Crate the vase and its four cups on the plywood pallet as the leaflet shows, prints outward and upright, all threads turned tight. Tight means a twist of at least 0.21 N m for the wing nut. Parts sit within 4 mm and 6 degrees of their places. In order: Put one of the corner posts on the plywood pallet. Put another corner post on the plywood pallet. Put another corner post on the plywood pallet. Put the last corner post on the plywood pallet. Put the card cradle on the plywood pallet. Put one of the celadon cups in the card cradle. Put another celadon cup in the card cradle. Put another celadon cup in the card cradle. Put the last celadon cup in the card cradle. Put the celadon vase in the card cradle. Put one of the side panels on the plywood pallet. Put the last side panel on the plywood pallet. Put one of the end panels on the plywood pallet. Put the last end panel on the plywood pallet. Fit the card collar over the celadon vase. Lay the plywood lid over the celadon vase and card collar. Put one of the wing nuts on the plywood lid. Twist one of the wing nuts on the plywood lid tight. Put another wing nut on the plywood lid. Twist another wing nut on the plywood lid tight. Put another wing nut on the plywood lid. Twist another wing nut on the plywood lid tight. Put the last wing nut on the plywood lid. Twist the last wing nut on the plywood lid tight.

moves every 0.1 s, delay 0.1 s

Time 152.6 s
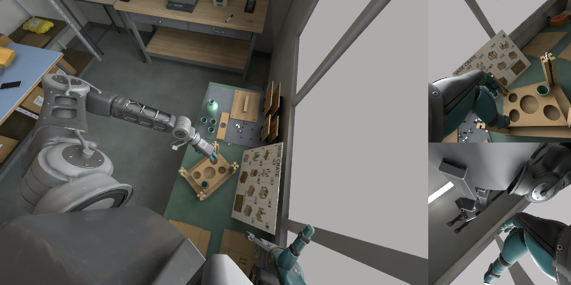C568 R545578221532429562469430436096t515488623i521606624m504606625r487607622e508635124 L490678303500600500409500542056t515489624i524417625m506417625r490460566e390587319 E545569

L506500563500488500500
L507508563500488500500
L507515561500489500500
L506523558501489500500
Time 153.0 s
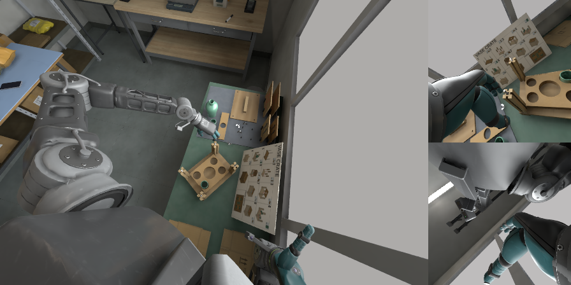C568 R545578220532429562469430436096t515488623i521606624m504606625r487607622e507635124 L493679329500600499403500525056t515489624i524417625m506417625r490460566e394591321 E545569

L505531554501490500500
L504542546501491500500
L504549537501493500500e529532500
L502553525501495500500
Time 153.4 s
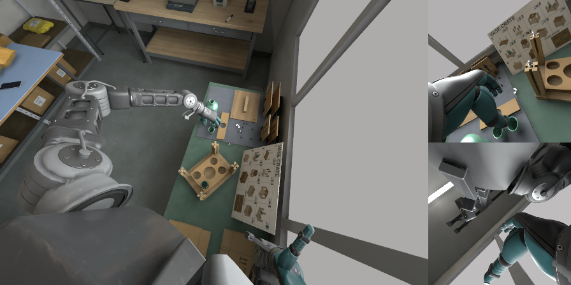C568 R545578221532429562469430436096t515488623i521606624m504606625r487607622e508635124 L495693350500600499401500512056t515489624i524417625m506417625r490460566e404603321 E545569

L501550516501497500500
L500539506
L500526501
L500512501
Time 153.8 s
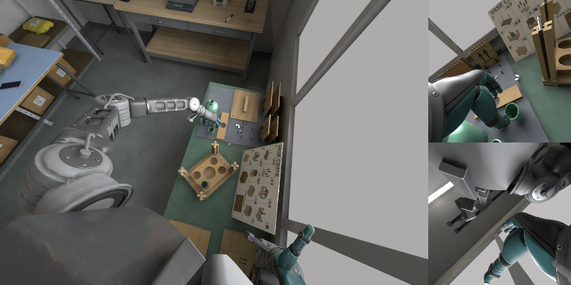C568 R545578220532429562469430436096t515488623i521606624m504606625r487607622e507635124 L496711356500600499400500509056t515489624i524417625m506417625r490460566e412613318 E545569

hold
hold
hold
hold
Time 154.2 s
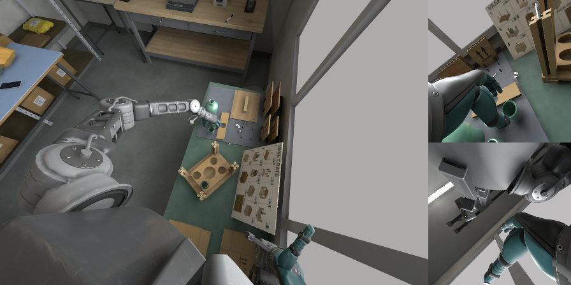C568 R545578220532429562469430436096t515488623i521606624m504606625r487607622e508635124 L496713356500600500400500509056t515489624i524417625m506417625r490460566e413614318 E545569

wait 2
L499508499501499501500
L499515498502499501500
L500520497503500500500
L500520499502500500500
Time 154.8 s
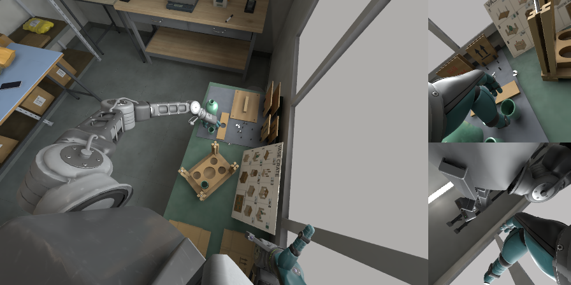C568 R545578220532429562469430436096t515488623i521606624m504606625r487607622e508635124 L495717356499600502400499508056t515489624i524417625m506417625r490460566e414616317 E545569

L500518500
L500513500
L500507500
hold
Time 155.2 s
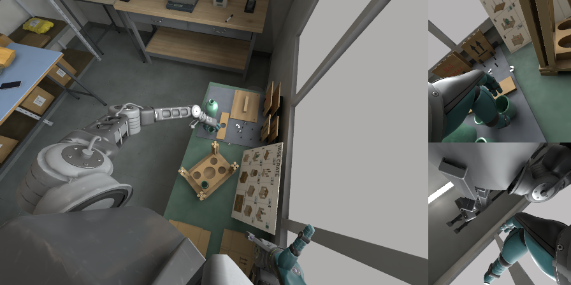C568 R545578220532429562469430436096t515488623i521606624m504606625r487607622e508635124 L495723355499600503400499508056t515489624i524417625m506417625r490460566e417620315 E545569

hold
Lt500493500i500506500m500506500
Lt500489500i500512500m500512500
Lt500495500i500502500m500501500
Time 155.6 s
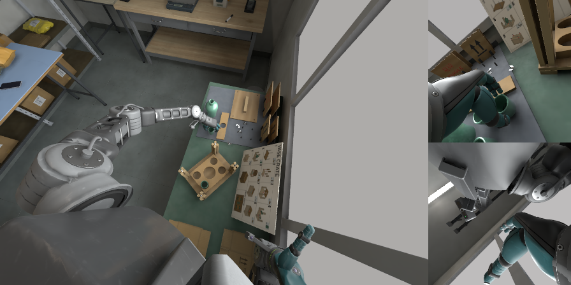C568 R545578220532429562469430436096t515488623i521606624m504606625r487607622e508635124 L495724356499600503400499508045t515483624i524423625m506423625r490460566e418620315 E545569

Lt502482497i499508499m500507498r500499498
Lt503467490i498515497m500514496r500500497
Lt505457482i498523494m499522493r500500497
Lt504460483i498523494r500500497
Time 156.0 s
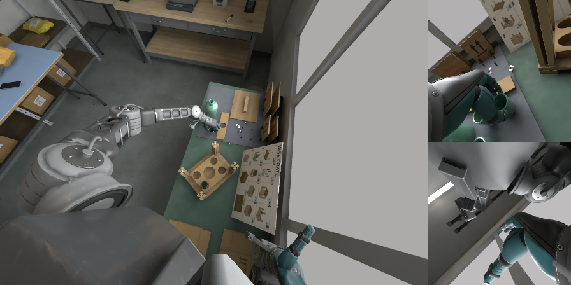C568 R545578220532429562469430436096t515488623i521606624m504606625r487607622e508635124 L495724356499600503400499508035t515476624i524426625m506426625r490460564e418620315 E545569

Li498523494m499521493r500500497
Lt503465487i498521495m500519494r500500497
Lt502471490i498517496m501515495r500500497
Lt501477493i498513497m501512497r500499497
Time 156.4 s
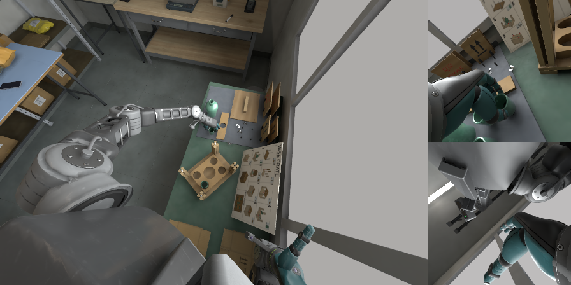C568 R545578220532429562469430436096t515488623i521606624m504606625r487607622e508635124 L495724356499600503400499508035t515476624i524426625m506426625r490460560e418620315 E545569

L500499500t501484496i498509498m500508498r500499497
L500492500t501490498i499506499m500505499
L500481500t501492498i499505499m500504499r500499498
L500463500t501490498i499506499e479473514
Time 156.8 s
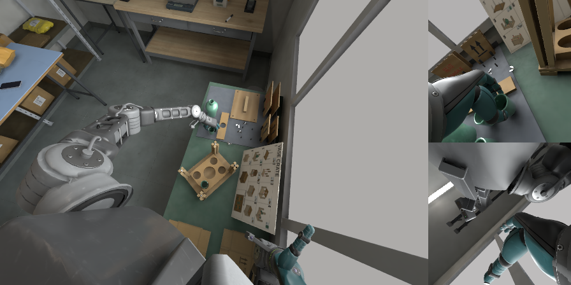C569 R545577226532429562469430436096t515488623i521606624m504606625r487607622e507634129 L495719361499600503400499507037t515478624i524426625m506426625r490458557e415616321 E545569

L499449497500502500500t501484496i499508498m500507498r500498499e473464516
L496442489500508500500t502476494i498512498m500511497r500499500e470461513
L494444477500514500500t502472492i498514497m500513496
L491452464499522500500t502471491i498515497
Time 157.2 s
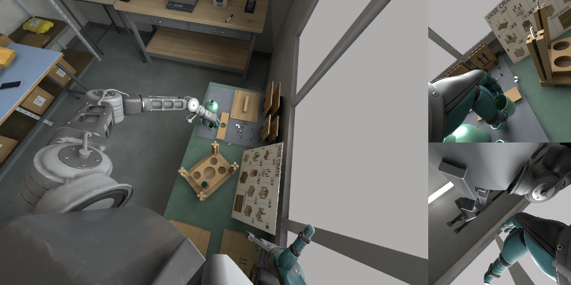C568 R545578220532429562469430436096t515488623i521606624m504606625r487607622e508635124 L494698351499600504402499518036t515477624i524426625m506426625r490457556e404602321 E545569

L488460455498528500500t502473492
L486471448498532500500t502474492i499514497
L485480445499534500500t502476493m500512497
L485489444499535501500t502478494i498512498m500510497
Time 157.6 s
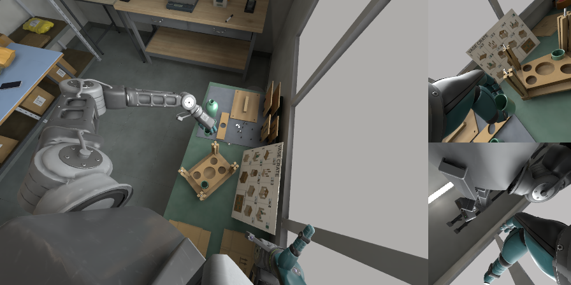C568 R545578221532429562469430436096t515488623i521606624m504606625r487607622e508635124 L489686334501600503414499551036t515477624i524427625m506426625r490457556e397595321 E545569

L485495444498535501500t502480495i498511498
L485501444498535501500t502481495i498510498m500509497
L485506444498535500500t502482496m500508498
L486512444499534501500t502483496i499509498e510513500
